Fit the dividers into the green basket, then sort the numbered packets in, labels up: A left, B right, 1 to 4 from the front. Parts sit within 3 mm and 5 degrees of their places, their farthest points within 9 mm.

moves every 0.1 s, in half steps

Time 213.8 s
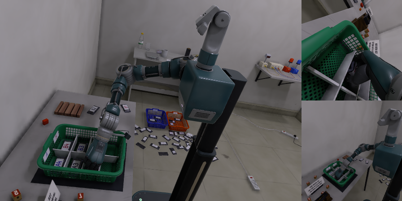C529 R472690414470595504503505400022t515521625i515574626m507543571r490541565l478539558e490616514

Rt500498500i500501500m500500501
Rt500498500i500501500m500499500
Rt500495499i500504499
Rt500490499i500510499m500500501r500500501l500500501
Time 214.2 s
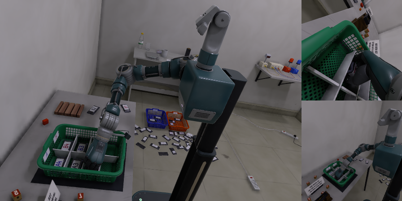C529 R472690414470595504503505400029t515517625i515577626m507543572r490541565l478539558e490616513

Rt500484499i501516499m500501502
Rt500480498i501520498
Rt500484498i501516498
Rt500493499i500510499m499500501
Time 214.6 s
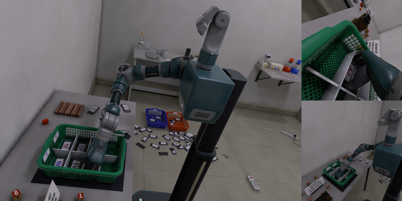C529 R472689414470595504503505400055t515499624i516594625m507544573r490541566l478539559e490616514

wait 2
Rt499496499
Ri499507498
Rt499497499i499506498
Rt500501500i500502499
R502500500500498500500t500505500i500496500
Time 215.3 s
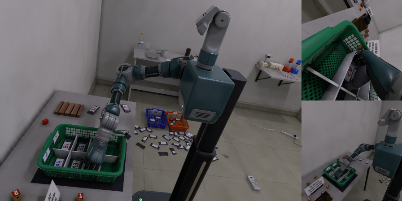C529 R472690414470595504504505400055t515500624i515595625m506544574r490541566l478539559e490616513

R503500504t500506500i500494500
R503500504500498502500i500493500
Rt500504501i500495501m500500499l501500500
Rt500506501i500494501m501500497r500500498l501500498
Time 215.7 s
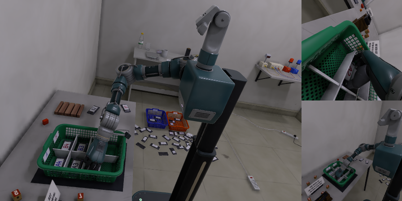C529 R472689414469595503505505400047t515504624i515590625m506544574r490541566l479539559e490616514

Rr500500497
Ri500495500m500500497l500500498
Rt501506500m500500497r500500497l500501498
hold
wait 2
